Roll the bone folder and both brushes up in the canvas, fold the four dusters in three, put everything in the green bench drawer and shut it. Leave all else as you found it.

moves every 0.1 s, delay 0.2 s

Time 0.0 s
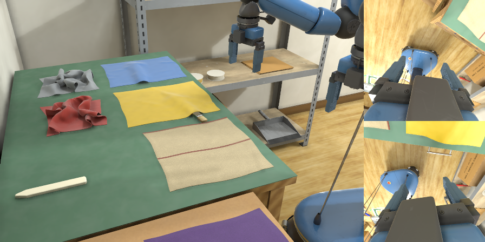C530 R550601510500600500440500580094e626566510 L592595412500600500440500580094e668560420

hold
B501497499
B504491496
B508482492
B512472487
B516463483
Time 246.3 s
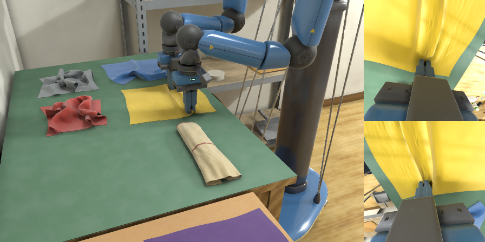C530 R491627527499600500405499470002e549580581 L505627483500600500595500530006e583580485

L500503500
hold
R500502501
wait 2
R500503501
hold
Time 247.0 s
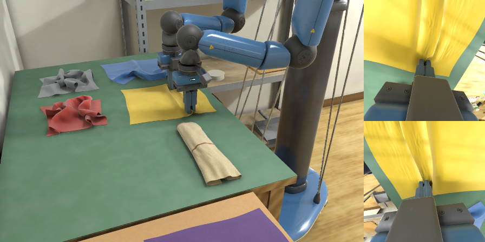C530 R491627527499600500405499470002e549580581 L505627483500600500595500530006e583580485

hold
hold
hold
hold
L500502499
R499502501
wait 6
L499500500
hold
L500501500500500500495
hold
R500502500 L500500500
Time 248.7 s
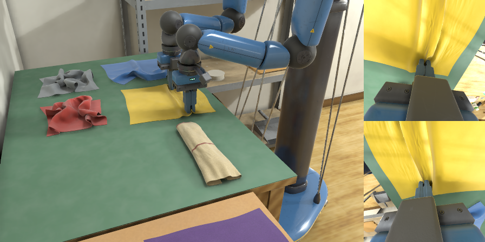C530 R491627527500600500405500470002e549580581 L504627483500600500595500530005e583580485

hold
hold
hold
hold
L500500500500500500510
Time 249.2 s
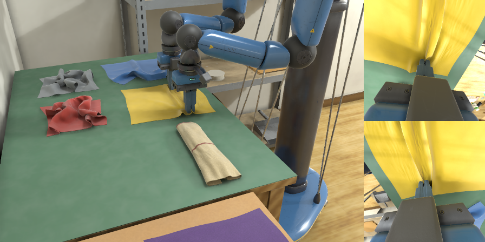C530 R491627527500600500405500470002e549580581 L504627484500600501595500530003e583580485

L500500500500500500508
hold
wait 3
L499500500500500500495
L499500500500500500495
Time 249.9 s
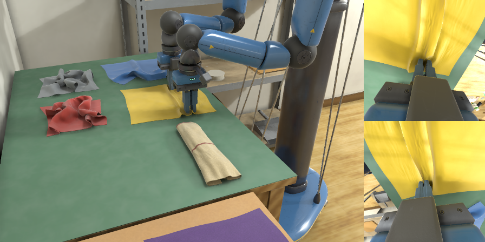C530 R491627527500600500405500470002e549580581 L505627484500600501595500530011e583580485

hold
hold
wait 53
R498495500500500501500 L499495499499500501500
R495487500499500502500 L497489498498500503500
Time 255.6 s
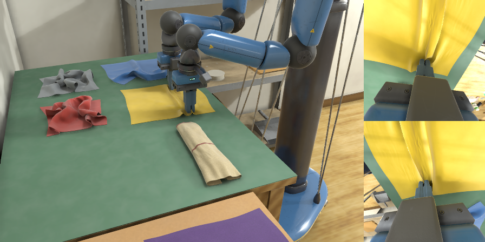C530 R491627527500600500405500470002e549580581 L504626484500600501595500530003e583580485

R494482499499500503500 L496484498498500504500
R495481499499500504500 L497482498499500504500
R496481499499500504500 L497482498499500504500
R496482499499500503500 L496483498498500503500
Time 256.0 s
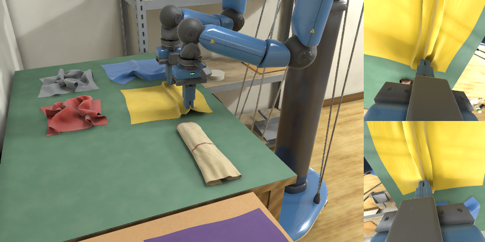C530 R489621527496600499405496470002e549580581 L503621483496600498595505530003e584580485

R496482499499500504500 L496482499498500504500
R496482500499500504500 L496482499499500504500
R496482499499500504500 L497482498499500504500
R496482499499500505500 L496482498498500504500
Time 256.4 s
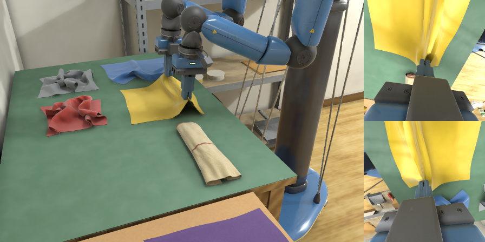C530 R487613527490599497405490470002e548580580 L501613482490599496595511530003e583580485

R497482499498500505500 L497482498498500504500
R497483500498500504500 L497483499499500504500
R498489500 L498489499499500503500
hold
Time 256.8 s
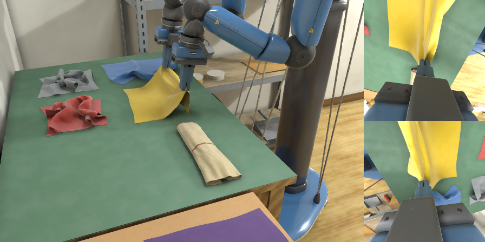C530 R486606526484599495406483470002e548580580 L500607482484599495594517529003e583580485

L500500500
hold
hold
hold
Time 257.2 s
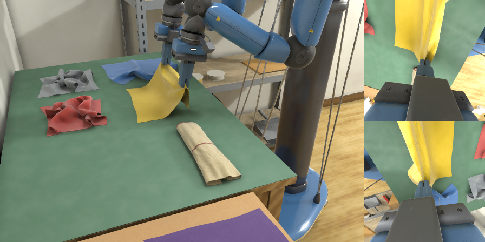C530 R485603526483598494406482471002e548580579 L499604482482598494594519529003e583580485

hold
hold
hold
hold
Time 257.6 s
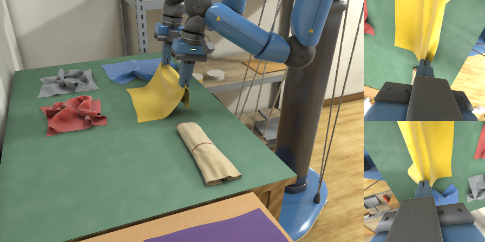C530 R485603526483598494406482471002e548580579 L500604482482598494594519529003e583580485

hold
hold
hold
hold
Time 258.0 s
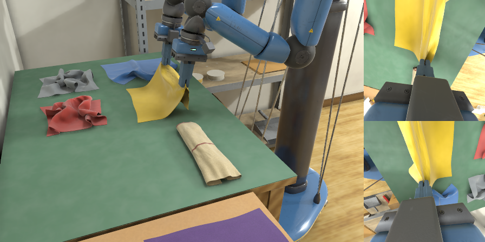C530 R485603526483598494406482471002e548580579 L500604482482598494594519529003e583580485

hold
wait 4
R503504501500500503500 L503504501500500502500
R506509502499500505500 L506507501499500503500
R507510503499500505500 L507508502499500504500
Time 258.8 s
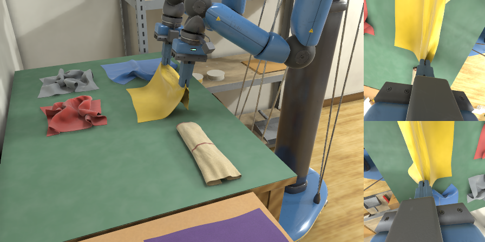C530 R485603526483598494406482471002e548580579 L500604482482598494594519529003e583580485

R507508503499501505500 L507508502499500505500
R508508503498500505500 L507508502498500505500
R508508503498500505500 L508508502498500504500
R508508503498500505500 L509507503499500504500
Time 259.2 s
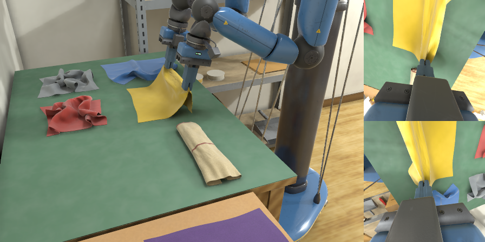C530 R487607527476597493407476471002e554581585 L502607482477597493593524529003e590581485

R508507503499500505500 L509506503498500505500
R509506503499500505500 L509506503498500506500
R510506503498500505500 L510506503498500505500
R510506503498500505500 L510506503498500505500
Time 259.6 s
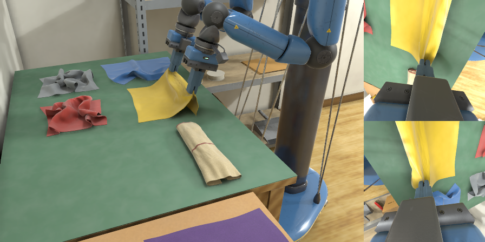C530 R491611528469595491410468472002e560580591 L505610483470595491591531529003e599580484

R509506503498500505500 L509506503498500505500
R509506503498500505500 L509507503499500505500
R509506504498500506500 L509507503499500505500
R509507503498500506500 L509507502498500506500
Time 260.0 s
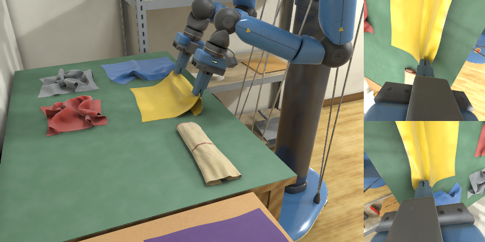C530 R495613529462592489412461473002e564579599 L509613484463592488588539527003e609579483

R509507503498500506500 L509506503497500507500
R508507503498500507500 L509506503498500507500
R508507503498500508500 L508507502498500507500
R508507503498500507500 L508507502497500507500
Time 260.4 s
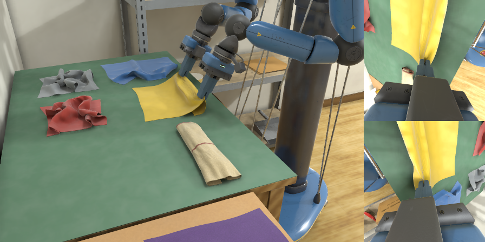C530 R500617531453587486417451474002e567577607 L514616486454587485583548526003e619577480

R508507503498500507500 L508507503497500507500
R507507502498500507500 L508508503498500507500
R508507502497500507500 L508507502498500508500
R508507503497500508500 L508506502498501508500
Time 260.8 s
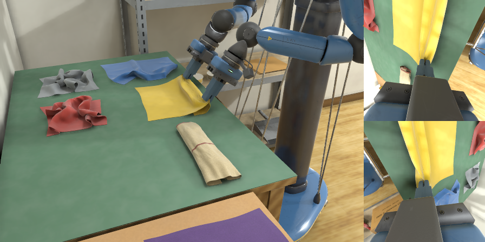C530 R503620532444581483423441476002e567575615 L517619487445581482578558524003e626574475

R508507503497499509500 L508507503497500508500
R508506502497500509500 L508506503497500509500
R506505502498500507500 L507505503497500509500
R503502501499500504500 L505503501498500506500
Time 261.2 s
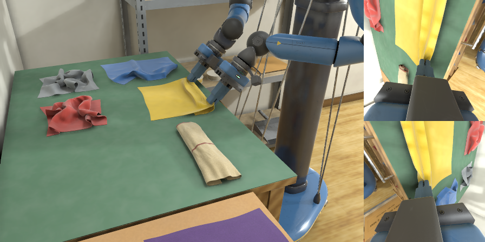C530 R507623533434573480431431478002e563573622 L521623488435574480570568522003e631570467

hold
L500500500
hold
L500500500
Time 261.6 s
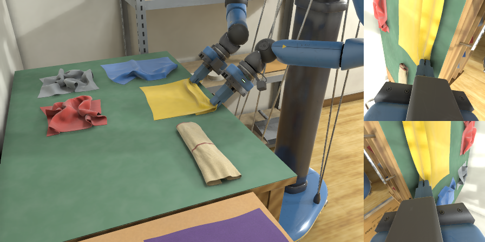C530 R508624533429568478436426480002e560572625 L523624489429567478564574520003e632568461

R500500500500500500510 L500500500500500500506
R500500500500500500507 L500499500
R500499500500500500514 L499498500500500499513
L499497500
R500499500500500500515 L500496500500499500507
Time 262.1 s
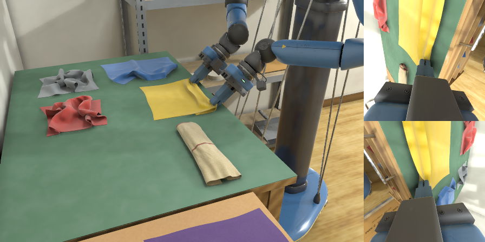C530 R508624533430568478435426480002e560572625 L523624489429567478564574520003e631568461

R500500500 L505495501501499498500
L509494503502500496500
L507496502
hold
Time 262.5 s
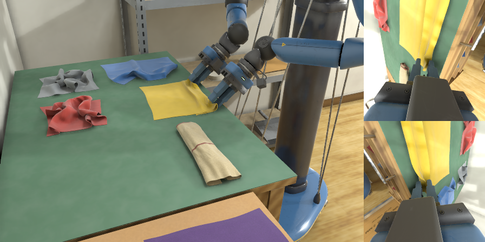C530 R508624534429567478436426480019e560572625 L523622489430568478565573521021e631568461

hold
hold
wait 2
R500490501501501495503 L493492500501501497503
R500480502503502490505 L486485500502502493504
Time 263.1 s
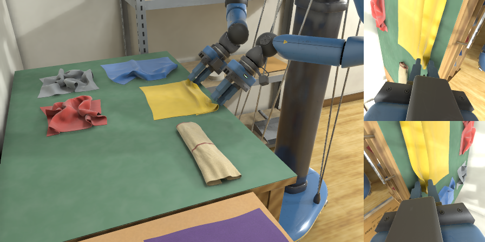C530 R508624533429567478436426480020e560572625 L525621490432570479567571521021e632568460

R499480502504502488500 L483485500502502491500
R497487501504501488500 L483489499503502489503
R492492499504501486500 L483492497504501487500
R487494497504501484503 L484495495504500485500
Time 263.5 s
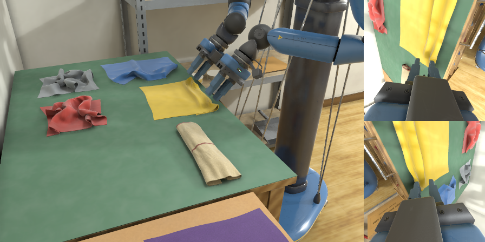C530 R508617534437576482427435479025e564573622 L520617490438576482573565521025e630571468

R483496494505500484500 L484496495505500484500
R480497493505500484500 L483497495505500483503
R479498493505500483500 L482498494505500483500
R480500494505500483500 L482499494505500483500
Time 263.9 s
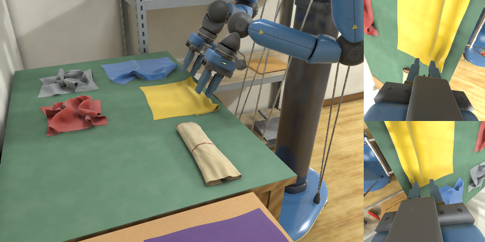C530 R504615534454588487415452477028e568577608 L514614488453587486584549523027e616577480

R481502494505500484500 L482502495504500484500
R481505494505500484503 L482505495504500484500
R481507495505500484500 L482508495505500484500
R483509495505500486500 L483508495504500485500
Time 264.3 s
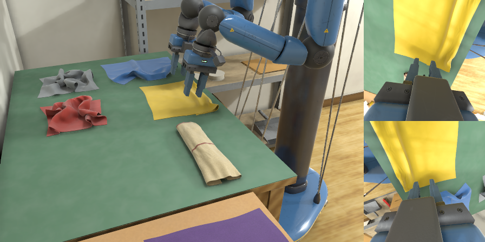C530 R494615530480598494406480474028e558581589 L505614486479598494594521526030e594581485

R489506497503500491500 L489505497502500491500
L497502499501500497500
L501500500
hold
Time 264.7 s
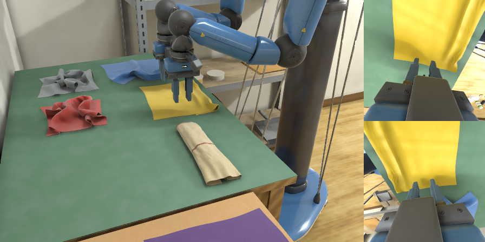C530 R487618528501600500404501473031e546580578 L498617484500600500596500526030e576579485

hold
hold
hold
hold
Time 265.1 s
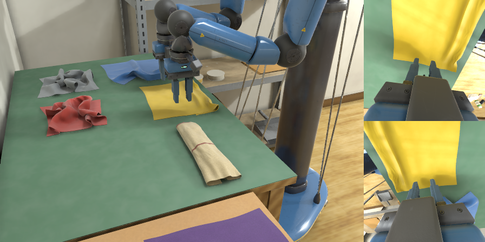C530 R487618529501600500404501473031e546580578 L499617484500600500596500526030e576579485

R501505500 L501505500
R501510500 L502510501
R501512500 L502513501
R500512501 L502513500
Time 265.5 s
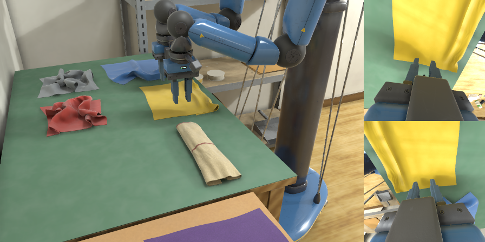C530 R487619528501600500404501473031e546580578 L498618484500600500596500526030e576579485

R500513500500500501500 L502513500500499500500
R500512500 L501512500
R501506500 L501508500
hold
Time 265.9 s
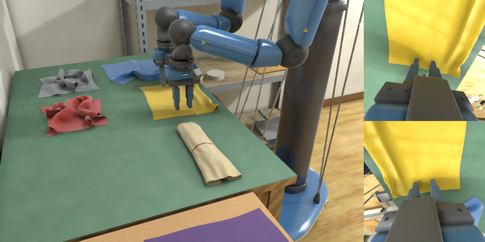C530 R487624529501600500404501473031e547580579 L499623484500600500596500527030e578580485

R500500500
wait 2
R500501500 L500501500
hold
L500501500
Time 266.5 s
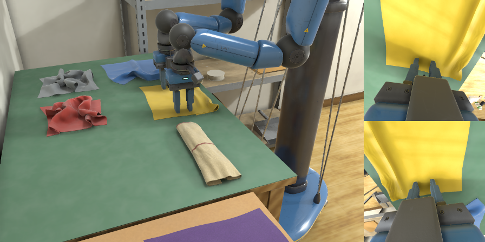C530 R487626529500600500404500473031e547580580 L499626484500600500596500527030e578580485

R501501501 L500501500
L500501500
R500501500500500500495 L500501500500500500495
R500502500
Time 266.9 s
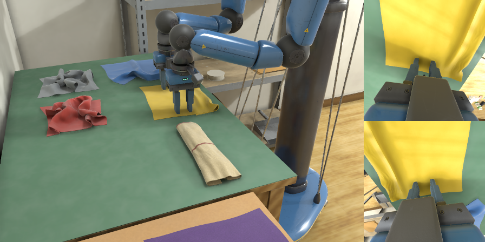C530 R488627529500600500404500473031e548580580 L499627484500600500596500527030e578580485

L500502500500500500495
R500502500
hold
hold
